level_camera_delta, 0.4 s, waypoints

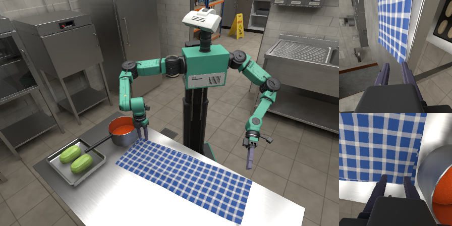R -183 774 783, -1 100 -1, -87 0 49, 35. L 348 781 568, -29 47 -83, 10 88 46, 25. Camera 831, -3 61 79, 100 4 0

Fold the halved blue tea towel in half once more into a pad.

R523484461497499502507 L458481510514484510517
